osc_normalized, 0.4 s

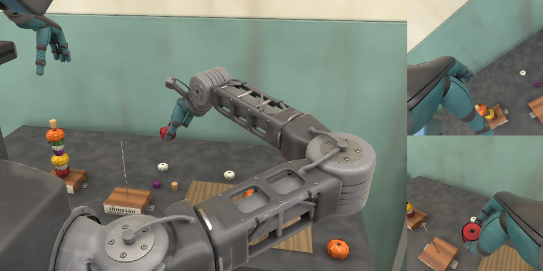R 577 -128 236, -9 49 -87, 98 18 0, 18, tips 15 24 124, 15 69 125, 6 44 65, -10 42 57. L 545 148 414, 0 0 -100, -100 0 0, 96, tips 15 12 123, 21 -106 124, 4 -106 125, -13 -107 122. Base. Camera -303 -411 681, 88 19 -44, 21 -98 -1

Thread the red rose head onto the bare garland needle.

[-0.036, 0.222, 0.000, 0.000, 0.000, 0.000, 0.93, 0.000, 0.000, 0.000, 0.000, 0.000, 0.000, 0.000, 0.000, 0.000, 0.000, 0.000, 0.000, 0.000, 0.000, 0.000, 0.000, 0.000, 0.000, -1.00, 0.000, 0.000, 0.000, 0.000, 0.000, 0.000, 0.000, 0.000, 0.000, 0.000, 0.000, 0.000, 0.000, 0.000, 0.000]
